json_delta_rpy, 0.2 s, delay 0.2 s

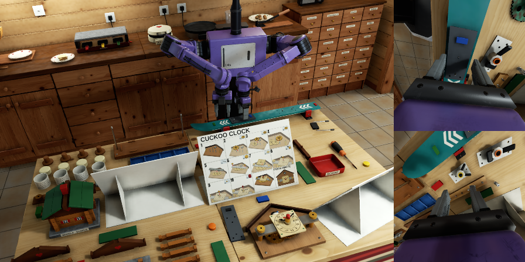R 508 -149 186, 0 0 -100, 20 98 0, 48. L 374 -17 87, 0 0 -100, 98 17 0, 61. Base. Camera 1932 -328 1078, -82 2 -57, 7 100 -6

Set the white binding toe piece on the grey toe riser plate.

{"right": {"position": {"x": 0.3, "y": 0.8, "z": -30.6}, "rotation": {"roll": 0.0, "pitch": 0.0, "yaw": -16.5}, "grip": 0.52}, "left": {"position": {"x": 11.5, "y": 33.8, "z": 11.9}}}
